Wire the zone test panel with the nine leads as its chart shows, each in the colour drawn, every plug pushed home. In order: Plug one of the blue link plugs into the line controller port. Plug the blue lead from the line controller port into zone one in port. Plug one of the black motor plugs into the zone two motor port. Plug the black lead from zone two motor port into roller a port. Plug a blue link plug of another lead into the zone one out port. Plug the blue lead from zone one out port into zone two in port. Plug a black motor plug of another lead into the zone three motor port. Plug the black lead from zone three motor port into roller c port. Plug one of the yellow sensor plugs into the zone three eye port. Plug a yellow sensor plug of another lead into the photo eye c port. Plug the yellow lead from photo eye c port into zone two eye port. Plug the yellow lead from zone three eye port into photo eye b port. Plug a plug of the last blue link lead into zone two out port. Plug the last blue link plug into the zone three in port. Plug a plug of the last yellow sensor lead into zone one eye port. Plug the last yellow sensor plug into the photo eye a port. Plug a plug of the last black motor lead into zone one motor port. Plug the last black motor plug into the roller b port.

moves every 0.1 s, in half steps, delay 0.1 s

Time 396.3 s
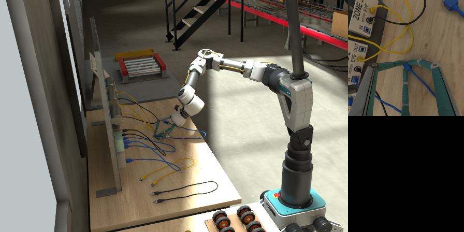C525 R467739707427566517565575485016t500486699i513504699m486505699e542655773

Rt500505500
Rt500502500i496502500m503502500
Rt500505498i491499498m509499498
Rt500509496i486496496m514496496
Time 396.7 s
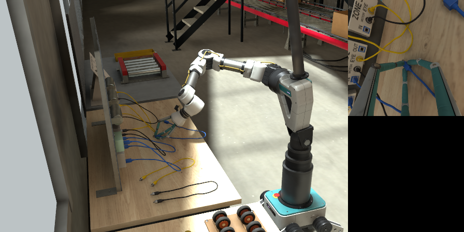C525 R467740707427567516565575485011t500489699i512503699m487503699e542656774

Rt500511496i484495495m516495495
Rt500510496
Rm515496495
hold
R505494502
R507474506
R516454517501492502500
R528438536500480504500t500506498i484495493m516495494
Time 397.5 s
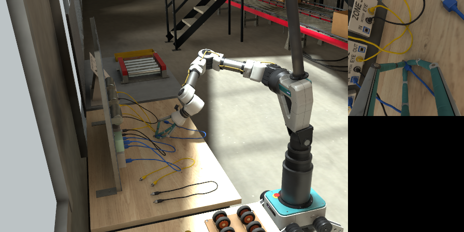C525 R467737708427567516565574486009t500493697i512503699m488504699e544655776

R537434558501468508500
R537436575501462508500
R523440583501460508500e610504643
R503442585500464504500
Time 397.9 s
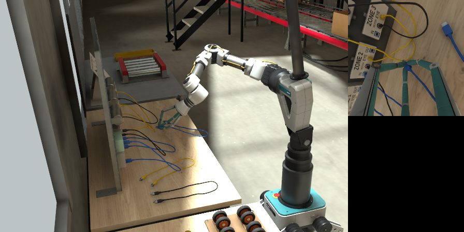C525 R472727718423563502563577499009t500492697i512503699m488504699e557653797

R475450582501468502500
R450456572500472500500t500504499i483495494m516495494
R427464554501478502500
R411474532500484504500
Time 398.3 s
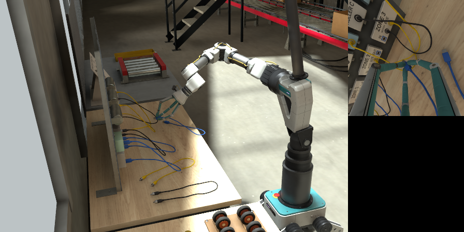C525 R465720730423563489562578509009t500492698i511504699m488504699e570656810

R403482507500490504500i484496494m516496494e472492479
R399490491500492504500e457488464
R400492483500494504500e447492450
R402496482500494504500m517496494e446496447
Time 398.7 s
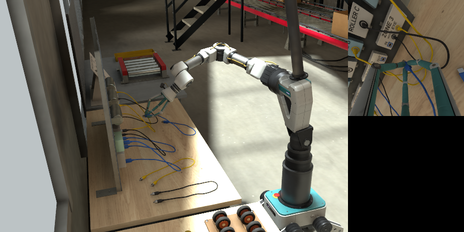C525 R449718730423562484560579513009t500492698i511504699m488504699e565655805

R407496480i483496494
R414496479
R420500474t500503499
R425504470
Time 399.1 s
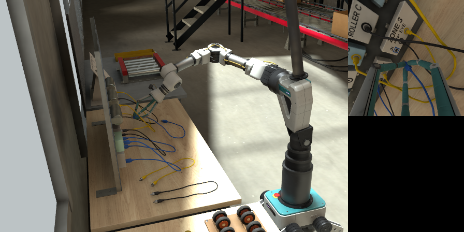C525 R433717727423561483559579513009t500493698i511504699m488504699e556654796

R437502463499500503500
R456500455
R476500447t500507498i485494495m515494495e467500451
R494500442
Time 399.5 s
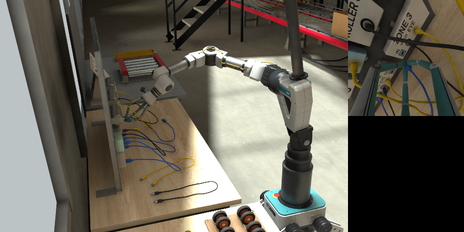C525 R424718720422560482559580513009t500493698i511504699m488504699e550655787

R505500439
R512498439
R513498441
R513500441
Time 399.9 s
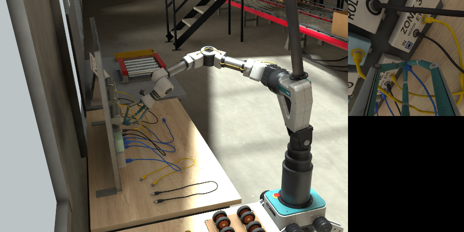C525 R425719710422560482559580513008t500493698i512504699m488504699e546653781

R511500452
R509500468
hold
hold
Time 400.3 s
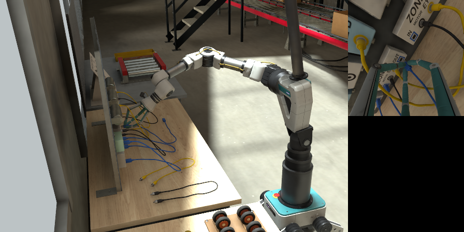C525 R426719704422560482559580513008t500493698i512504699m488504699e545653778

hold
hold
R504496498
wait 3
R498498496503500501500
R493498494
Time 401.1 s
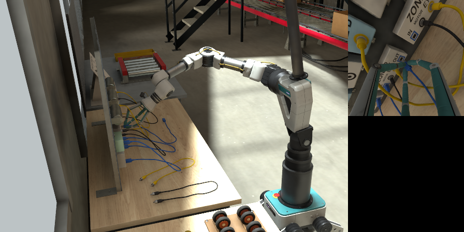C525 R426719704422560482559580513008t500493698i512504699m488504699e545653778

R489498494505500502500
R487498495505500502500
hold
hold
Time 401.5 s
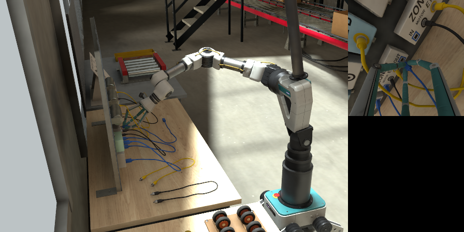C525 R423719704421560483558580515008t500494698i511504699m488504699e544653775

hold
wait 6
R501498497
R500498496
R496498495
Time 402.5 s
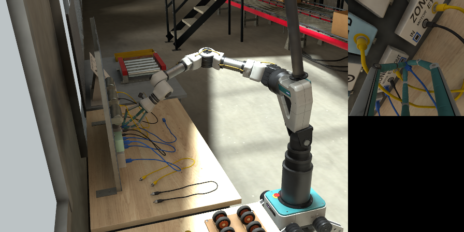C525 R423719704421559483558580515008t500494698i511504699m488504699e544653775

R493496494
R491496495
R491496495
R492496497e495502489
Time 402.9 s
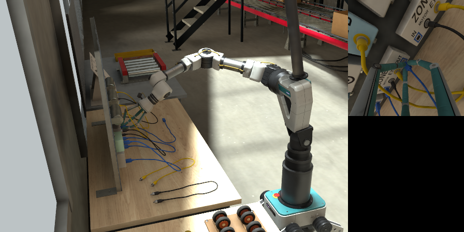C525 R421719703421559483558580515008t500494697i511505699m488505699e543654774

R490496497
hold
hold
hold
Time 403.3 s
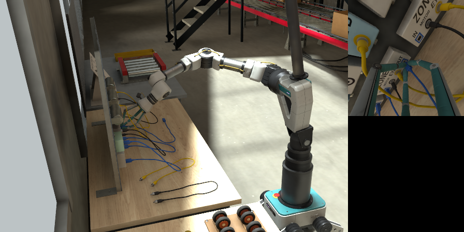C525 R421719703421560483558580515007t500495697i511505699m488505699e542653773

Rt500507498i482490493m518491493
Rt500510496i478488491m522489491
Rt500510496i477488490m523488490
R495498498t500510496
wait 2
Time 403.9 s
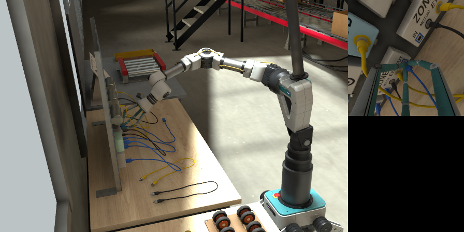C525 R420719703421560483558580515006t500497696i511505699m488505699e542653772

hold
hold
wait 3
Rt500507497i479489491m521490491
R504496498t500499500i489494496m512495496
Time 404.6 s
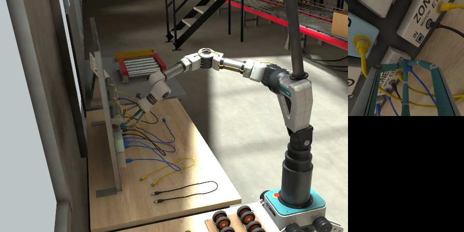C525 R420719703421560483558580515006t500497696i511506699m488505699e542654772

R506496498t500490502i499500499m502501499
R506496500t500489503i502502500m500502500
R506496500t500486503i505505500m496505500
Rt500489502
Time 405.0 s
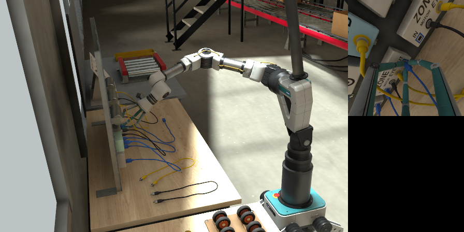C525 R420719703421559483558580515019t500484699i514508699m486507699e542653773

Rt500492501m497504500
R506498498501500502500i501500500
R511502500499500509500t500498500i499499500m498503501
R520508502496500517500t500503499i496497499m503499499
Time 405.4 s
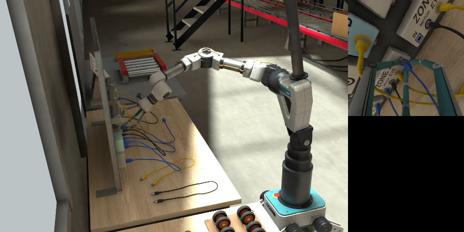C525 R421719703420558483556581515027t500478700i517510699m484509699e543653774

R530514505492500527500t500510497i490494497m509495497
R537518506490500534500t500515495i485491494m516491494
R536516505491500536500t500512496i487493495
R534512503491500532500t500504499i491498497m510498497
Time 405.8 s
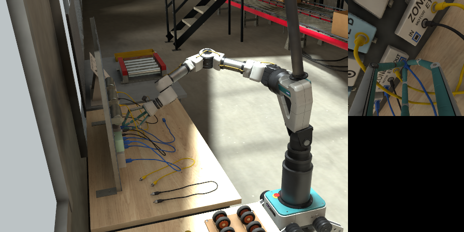C525 R425721704412544481542590511009t500491696i512503698m488502697e545658781

R522504502494500522500t500494503i500504501m500505501
Rt500493504i501505502m499505502
hold
Rt500496501i503503501m497505501
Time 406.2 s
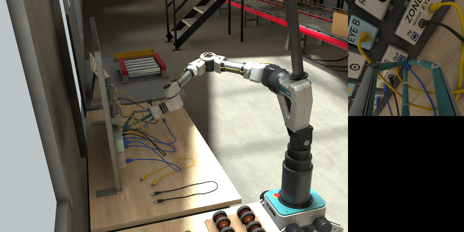C525 R427722704408535480534594508018t500484700i514508700m487506699e547663785

Rt500497500i503502500m496505501
hold
Ri500500499m497504500
hold
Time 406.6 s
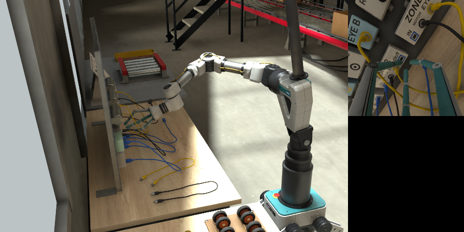C525 R427722704408534480534594508025t500482700i517510700m484509700e547663785

hold
hold
R512484502501500493500t500502499i498499499m502499499e504474500
R520472507505500485500t500507498i492495498m508494498
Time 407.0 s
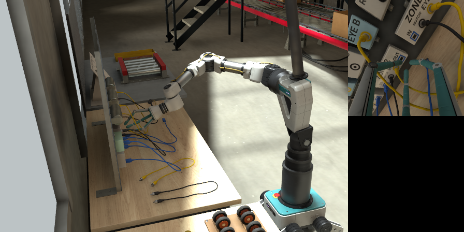C525 R427722705409535480534594508024t500482699i516509699m484510699e547663785

R529460512505500476500t500501500i499500500m501499500
R537458517506500472500t500506498i494496498m506496498
R551464520506502472500t500497501i504502502m497502501
R570470523505504476500
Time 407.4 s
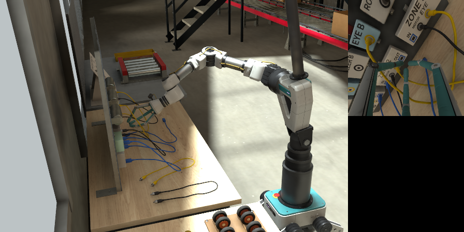C525 R433716708414548482547588511012t500487698i511506698m489507698e550653786

R585478523504506479500
R592484525503508481500e533476538
R596492517504510483500t500499500e527478528
R600500507502514484500e523478519
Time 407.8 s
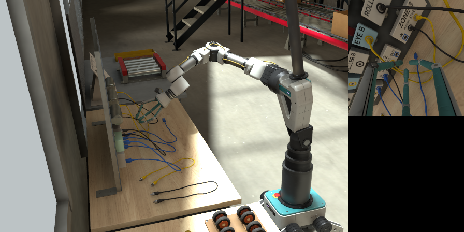C525 R447714712419558486557582510021t500483699i515508700m486509699e556648793

R604508494503518486500
R603514484502522488500
R600520474503522490500
R593526468501522491500
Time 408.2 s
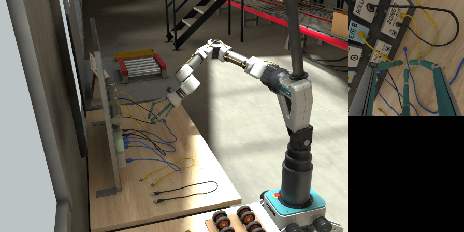C525 R464717711423563495563578505021t500482699i515508700m486509699e556646792

R581532465501520493500e472492458
R567534462500520494500e465492445
R554534458500518496500e462494440
R544534460500516496500e464500443
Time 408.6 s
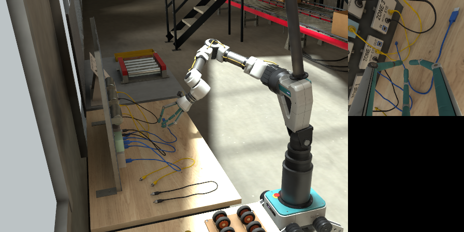C525 R476723706425566504566575497021t500482699i515508700m486509699e551644784

R530524473
R515510485500506500500
hold
hold
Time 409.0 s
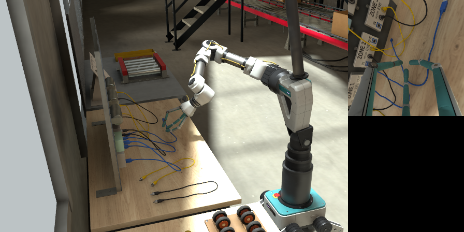C525 R480726703426566508566575494021t500482699i515508700m486509699e548644779

hold
hold
R504498498
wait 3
R491500493500508500500
R475502486500518500500
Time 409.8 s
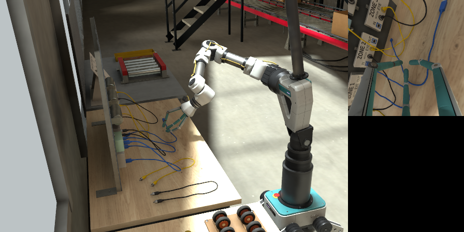C525 R480726703426566508566575494021t500482699i515508700m486509699e548644778

R457504479500530500500
R446504474500538500500
R444506473500542500500
R446508473500540500500e465516409
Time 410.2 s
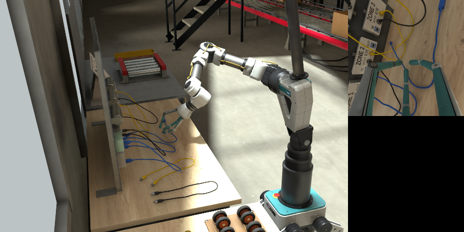C525 R473728701428567520565574483021t500482699i515508700m486509699e542646765

R459516478500530500500e473516424
R475522486498518501500
R489528494
R497528499498504501500t500502500i497498500m501499500
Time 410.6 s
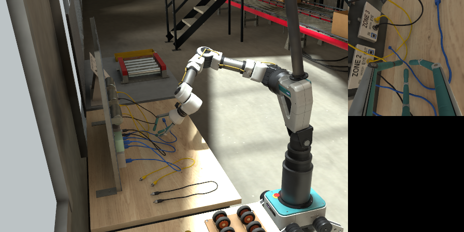C525 R466731698433567531561574472021t500482699i515508700m486509699e538648755

R501522497t500504500i495497500m503498500
R504514498t500504501
R506506498t500504501i495497500m503498501
R506502498t500505500i495497500m503498501
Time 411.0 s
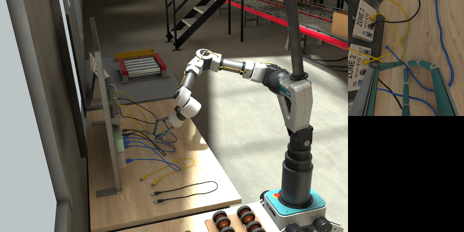C525 R466735698433567531561574471013t500486700i510506700m488507699e537650754

Rt500507499i495497500m504498500
R504500498t500507500i495497500m505497500
Rt500506500i494497500m505497500
R504496498t500506499i493497499m506497499
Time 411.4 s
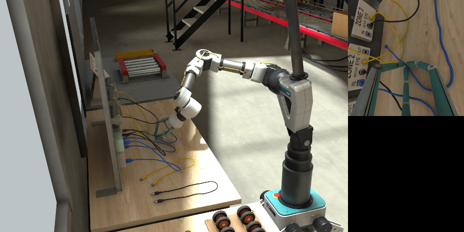C525 R466735698433567531561574471004t500493700i506503701m491505700e537650754

R507484497500498500500t500508499i492496499m507496499
R516468496500496500500t500508499i493496498m508495499
R536452492499488498500t500505498i492495496m507496497
R557444487498482496500t500510495i485491493m513492494
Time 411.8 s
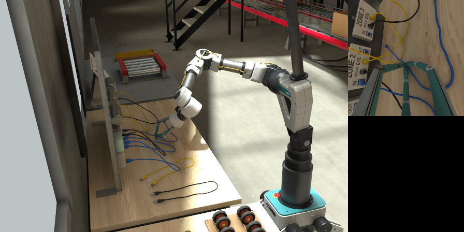C525 R467733698433567530561574472001t500496701i506504702m492505702e538648756

R576444484498476496500t500515494i480488491m518489492
R585448485500472494500e527462550
R592462488497472488500t500514495
R594474492497472482500
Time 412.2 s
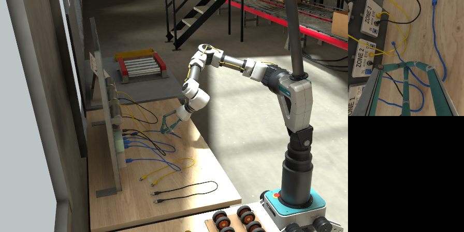C525 R479724695431569520566572480000t500496701i505503702m492505701e542642764

R595490496495472476500
R594502496496472476500
R584516498497478477500
R573526498498484479500e510510530
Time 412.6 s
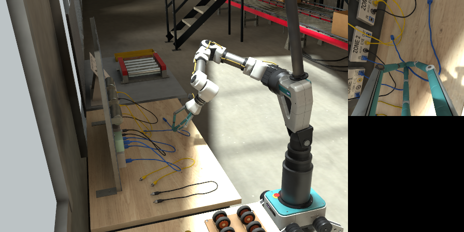C525 R495724693438578508577563490000t500496701i505503702m492505701e546642773

R560536499499490481500e505516522
R552542500499494483500e500520515
R550546501498496486500i481489491e498522516
R548548502498496486500
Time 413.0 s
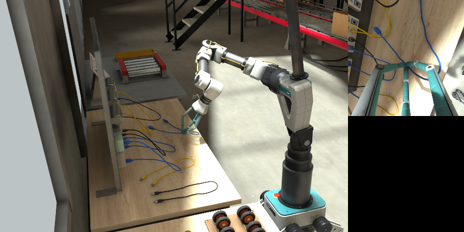C525 R505730694446584504584555495000t500496701i505503702m492505701e547644776

R546546501498496486500
R542542502499496487500
R529528501
R515514500500498496500
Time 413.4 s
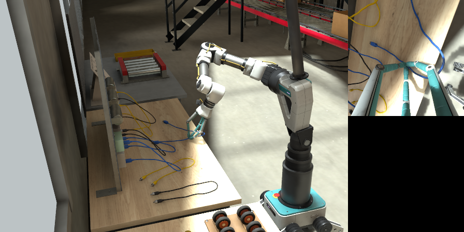C525 R513738694452588502588548496000t500496701i505503702m492505701e546647777

R508504499
hold
hold
hold
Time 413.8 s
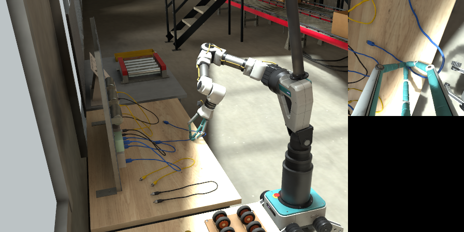C525 R514739694453588502588547497000t500495701i505502702m492504701e546647777

hold
hold
hold
hold
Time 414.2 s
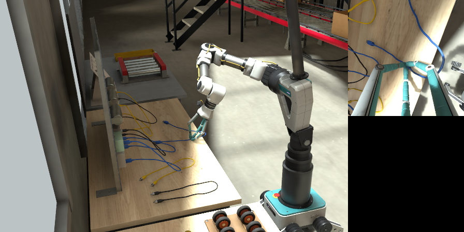C525 R514739694453588502588547497000t500495701i505502702m492504701e546647777

hold
hold
hold
hold
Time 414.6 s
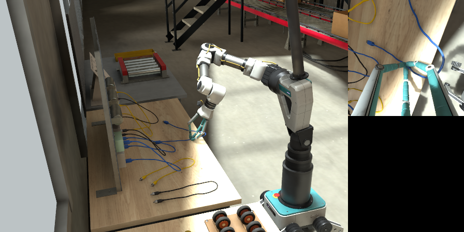C525 R514739694453588502588547497000t500495701i505502702m492504701e546647777

hold
hold
hold
hold
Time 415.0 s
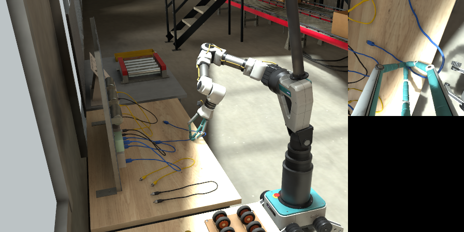C525 R514739694453588502588547497000t500495701i505502702m492504701e546647777

R502500499t500512495i484491492m515492493
R500500500t500502497i495498495m506497496
R497498499t500490499i507505498m495504498
R496494500t500486500i511507498m491506499
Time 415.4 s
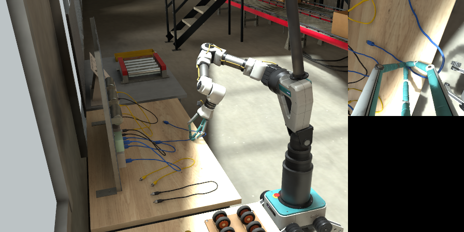C525 R513739694453588502588547497001t500495699i506502700m492504700e546648777

R496480500t500485501i511508500m490506500
R495466498t500494500m492505500
R486450497i502501500m498501500
R472440496i499500500
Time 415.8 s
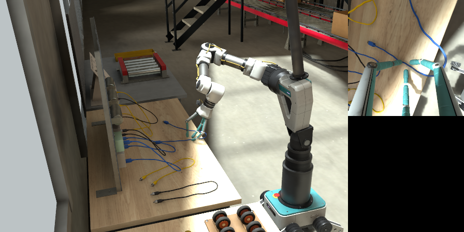C525 R512736694453588502588547497028t500480700i518510700m482511699e547646778

R458446498500496506500t500505499i494496498m506496499
R445460499500490515500t500502500i499499500m501499500e511490515
R433480499497484525500t500502499i497498499m503499499e511498521
R425496501498480533500t500499501i502501501m499501501e511510526
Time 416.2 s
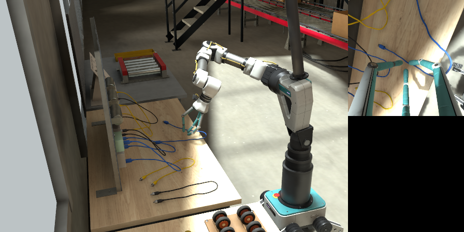C525 R505728694450586500586550499021t500483699i515508699m485508699e549644780

R420510500498478538500e507524527
R420516500498478538500e504534526
R428514499497480534500e505530524
R442510500497484529500
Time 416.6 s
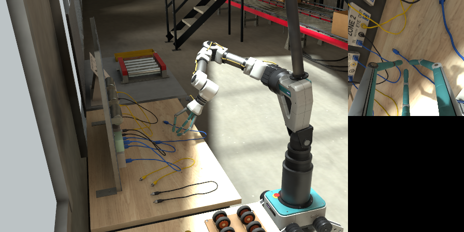C525 R490729693434575492574567508023t500482700i516509699m484509700e549648783

R463506500
R484502498500494511500
hold
hold
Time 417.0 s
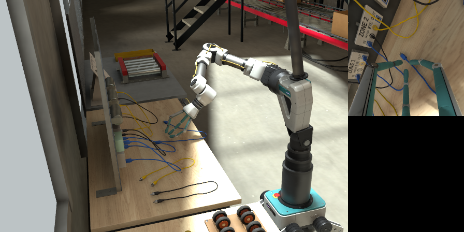C525 R483730693427567487566574512023t500482700i516509699m484509700e550650785

hold
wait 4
R485506495500502500500t500502500i499500500m502499500
R469516493500504500500
R453526491500506500500m501499500
